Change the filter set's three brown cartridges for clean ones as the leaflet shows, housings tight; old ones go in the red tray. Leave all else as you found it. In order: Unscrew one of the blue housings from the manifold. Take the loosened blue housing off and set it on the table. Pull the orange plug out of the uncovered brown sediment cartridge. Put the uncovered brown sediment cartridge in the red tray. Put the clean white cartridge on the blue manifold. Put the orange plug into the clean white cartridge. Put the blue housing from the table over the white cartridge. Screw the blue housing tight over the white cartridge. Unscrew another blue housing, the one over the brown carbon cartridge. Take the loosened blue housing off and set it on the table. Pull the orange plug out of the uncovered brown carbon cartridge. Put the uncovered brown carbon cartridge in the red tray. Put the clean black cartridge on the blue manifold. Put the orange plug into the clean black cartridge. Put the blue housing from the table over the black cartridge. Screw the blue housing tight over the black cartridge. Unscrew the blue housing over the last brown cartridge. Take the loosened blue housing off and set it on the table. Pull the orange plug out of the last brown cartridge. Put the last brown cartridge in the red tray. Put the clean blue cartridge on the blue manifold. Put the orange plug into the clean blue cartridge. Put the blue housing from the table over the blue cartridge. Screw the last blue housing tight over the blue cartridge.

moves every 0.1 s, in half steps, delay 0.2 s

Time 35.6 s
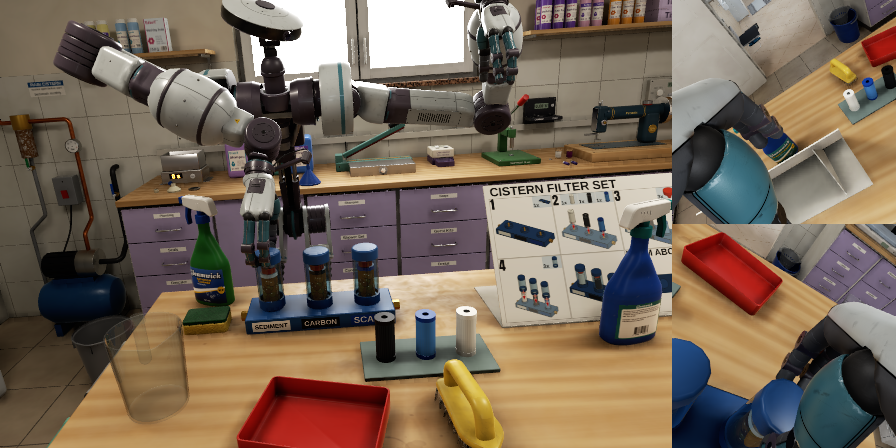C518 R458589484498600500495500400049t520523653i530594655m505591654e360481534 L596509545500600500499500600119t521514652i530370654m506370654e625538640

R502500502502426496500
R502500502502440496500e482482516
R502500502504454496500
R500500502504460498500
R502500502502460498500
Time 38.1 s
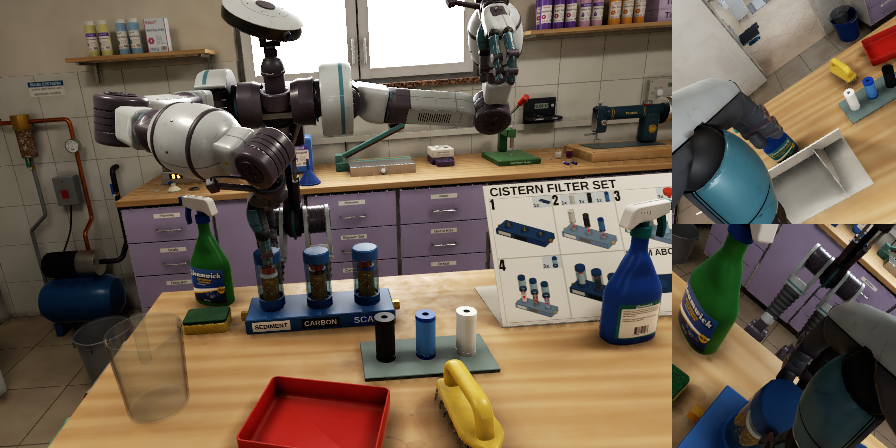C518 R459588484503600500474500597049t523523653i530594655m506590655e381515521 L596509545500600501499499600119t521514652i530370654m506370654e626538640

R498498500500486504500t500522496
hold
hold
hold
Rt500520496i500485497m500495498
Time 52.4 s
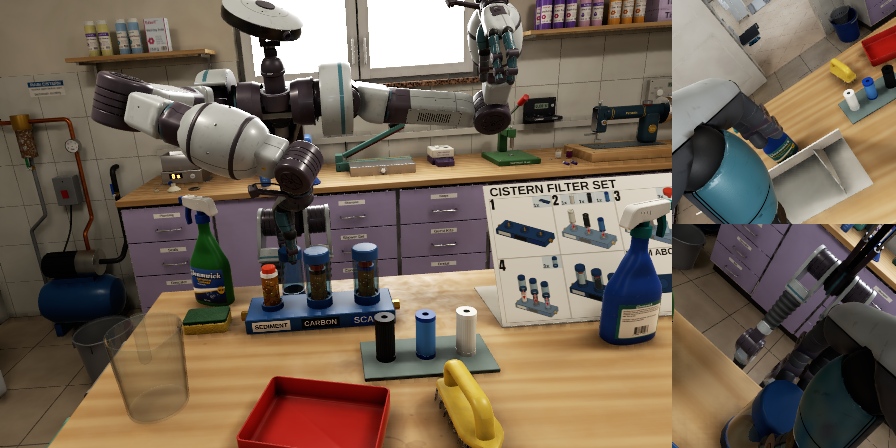C518 R467599513500600500475500597050t522521653i530593655m505591654e381507522 L596509545500600500499500600119t521514652i530370654m506370654e625538640

R500496500t500500499i500501500m500501500
R500478500t500498500i500503500m500503500
R498456496t500493500i499507500m500509500e496474504
R494436476504500498500t500494501i500505500e492470506
R487428452510500496500t500498501m501504500e494478504
R479450424512500494500t500501500e498500500
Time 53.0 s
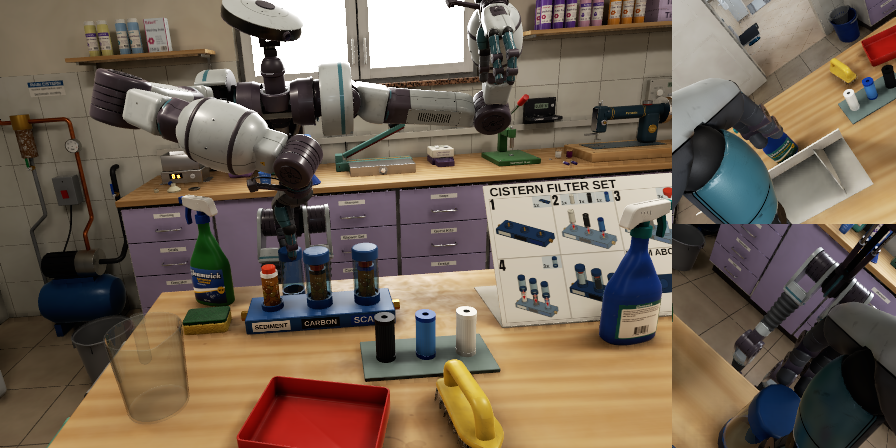C518 R467595513500600500475500597059t522518653i530598655m505596655e380505522 L596509545500600500499500600119t521514652i530370654m506370654e625538640

R472478404512500494500e508516496
R472494404e518518494
R479498418e522512496
R485498438e522508496
R489498454e518504498
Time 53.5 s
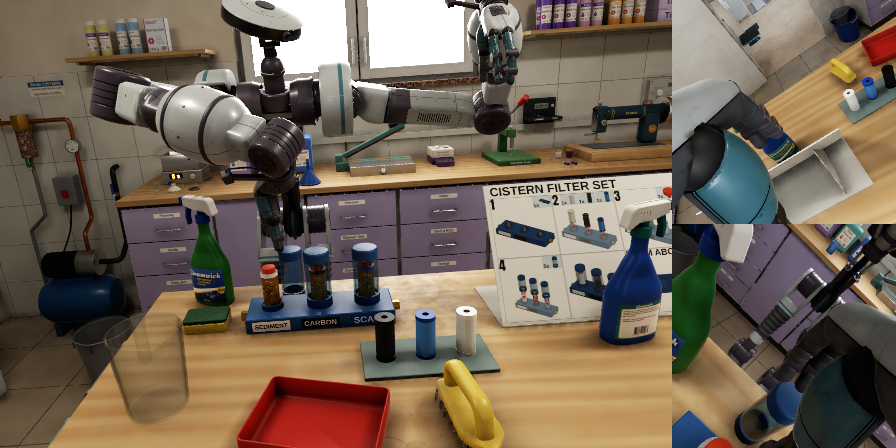C518 R461584492505599509475492596064t522516653i530601655m506600655e382505522 L596509545500600501499499600119t521514652i530370654m506370654e625538640

R494502476
R498500490
hold
R500502500500500500500
R500504500t500502500i500498500m500498500
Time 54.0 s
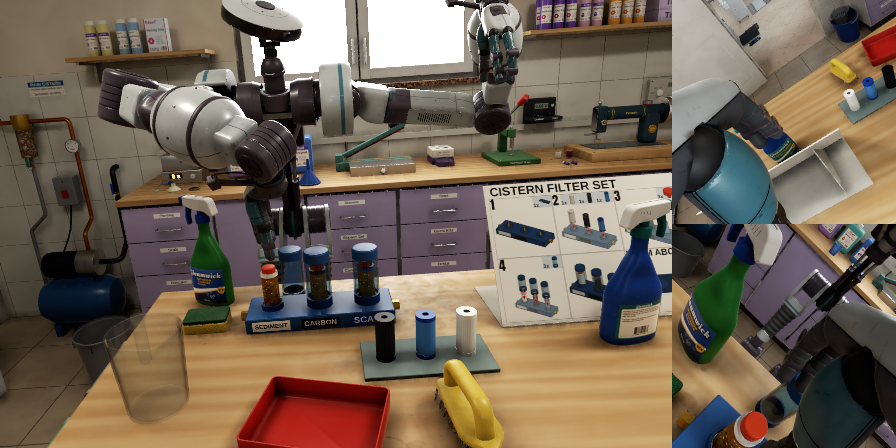C518 R459583484505600509475493596064t522516653i530601655m506600655e385506522 L596509545500600500499500600119t521514652i530370654m506370654e625538640

R498518500t500505500i500495500m500494500
R496534498t500508500i500492500m500491500
R494546498t500509500i500495500m500495500e502522498
R496544496t500504500i500494500m500495500e504518498
R498538498t500503500i500495500m500496500e504516498
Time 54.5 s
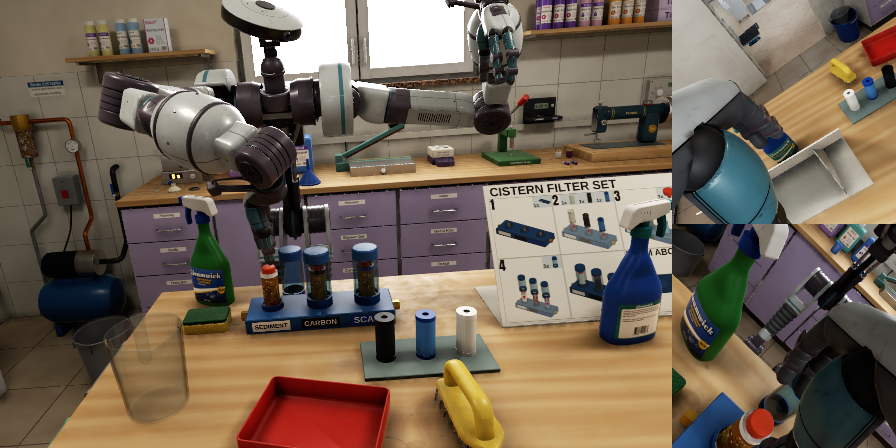C518 R458587484505599509475493596054t522520653i530596655m506595655e385509521 L596509545500600500499500600119t521514652i530370654m506370654e625538640

R500530500t499500500i500497500m500499500
R500512500t500508499i500494499m500497499
Rt500502500i500499500m500499500
Rt500504499i500496499m500497499
R500500500t500498500i500502500m500501500
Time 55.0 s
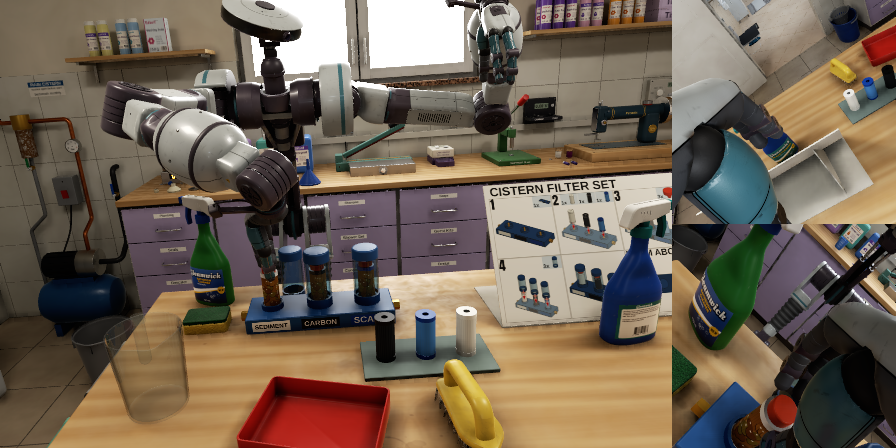C518 R458596484505599509475493596039t522529653i530587655m506589654e385513521 L596509545500600500499500600119t521514652i530370654m506370654e626538640

Rt500500501i500498500m500499500
Rt500502501i500496501m500496501
Rt500504500i500495500
Rt500506500i500494500m500495500
Rt500505500i500493500m500494500
Rt500504500i500494500m500494500
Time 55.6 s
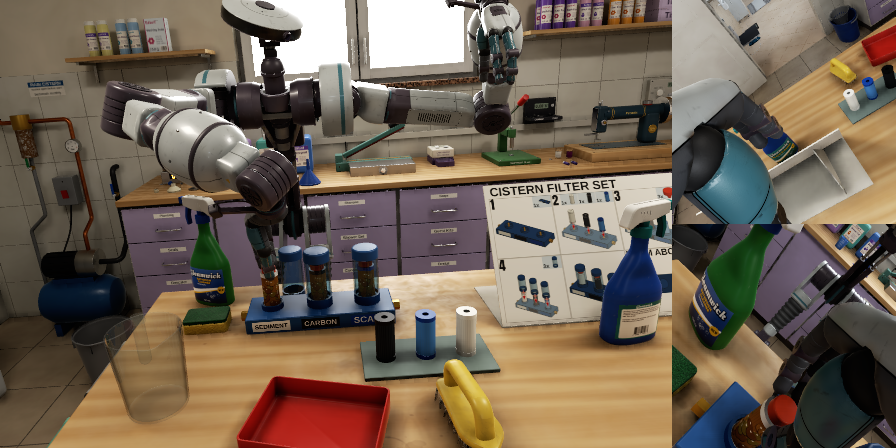C518 R458596484505600509475493596033t522531653i530583655m506585655e385513521 L596509545500600500499500600119t521514652i530370654m506370654e625538640

Rt500499500i500499500m500495500
Ri500500499m500494499
Rm500494499
Rt500505499i500496499m500500499
Rt500511498i500493499m500500499
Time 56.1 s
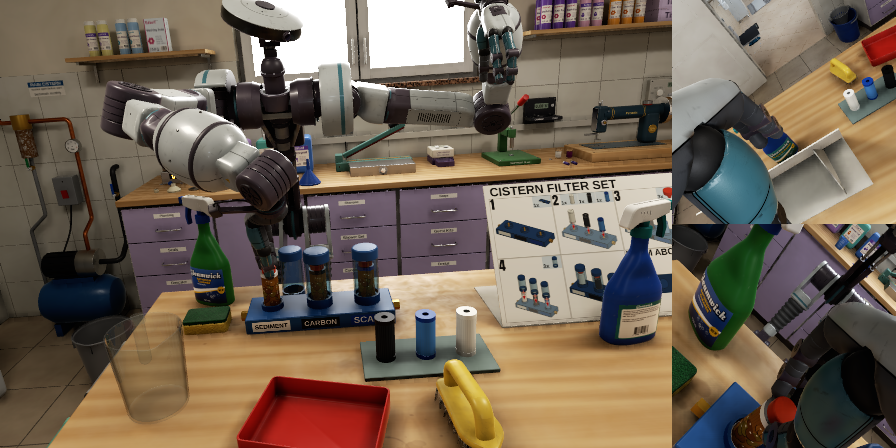C518 R458595484505600509475493596025t522533654i530579655m506577655e385513521 L596509545500600500499500600119t521514652i530370654m506370654e625538640

Rt501514497i500491498m500498499
Rt501510498i499493498
R500498500t501508498i499494498
R500496500
R500492500
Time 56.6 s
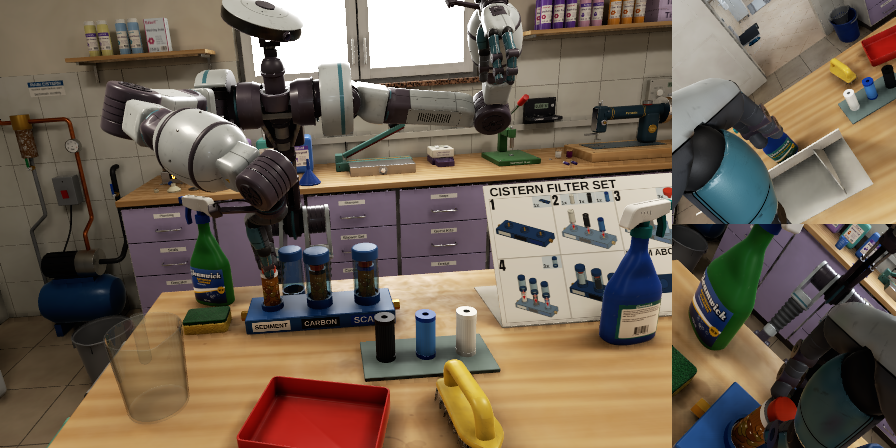C518 R458595484505600509475493596022t521535653i530577655m506577655e385513521 L596509545500600500499500600119t521514652i530370654m506370654e625538640

R500490500
R500492500
hold
hold
hold
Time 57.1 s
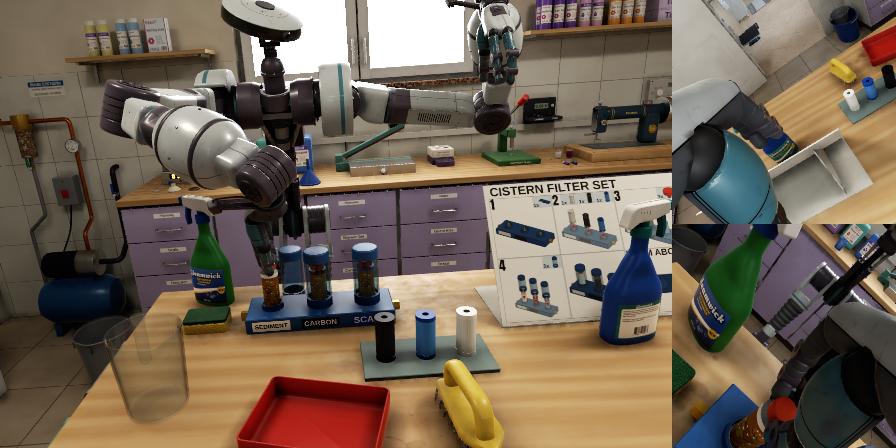C518 R458594484505600509475493596021t521535653i530577655m506576655e385512521 L596509545500600500499500600119t521514652i530370654m506370654e625538640

R500478500 Lt500497501i500503501m500503500
R496454500e492472504 Lt500494501i500507501m500507500
R478430498e476456508 Lt500491501i500510501m500510500
R458418501e460452513 Lt500490500i500510500m500511500
R436406499e442448519 Lt500490500i500509500m500511500
R420402497e432448523 Lt500489500i500509500m500511500
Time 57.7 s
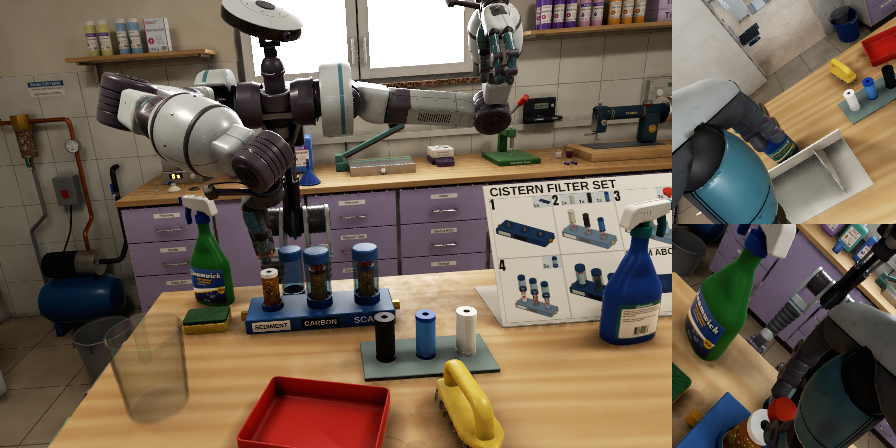C518 R456585483505600508475493596021t521535653i530577655m506576655e383507522 L596509545500600500499500600109t522507653i530378655m506377654e625538640

R412404498t501510498i500493498e428452527 Lt500489500i500510500m500510500
R412408498t501511498i500492498m500497499e434452529 Lt500489500i500510500m500510500
R418414497e442456529 Lt500489500i500510500m500511500
R428424499t501511497e456450529 Lt500489500i500510500m500511500
R438436499e474436528 Lt500490500i500511500m500511500
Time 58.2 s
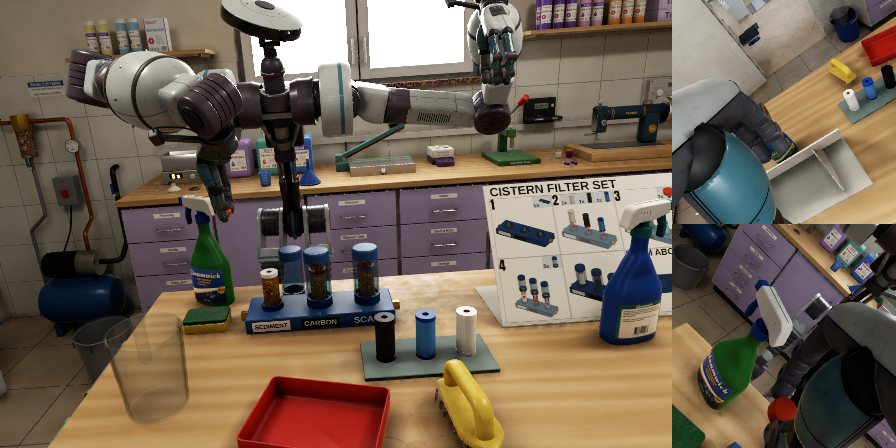C518 R436560483505600508475494597021t521535653i530577655m506576655e366493528 L596509545500600500499500600076t522490653i530394655m506394654e625538640

R448444499i500491497e485430530 Lt500492500i500505500m500505500
R460456499t500507498i500494498m500498499e494438526 Lt500498500i500505500m500504500
R470466499e496454520 Lt500498500
R484482498500500500500e498474512 Lt500498500i500504500
Lt500488498i500509498m500505499
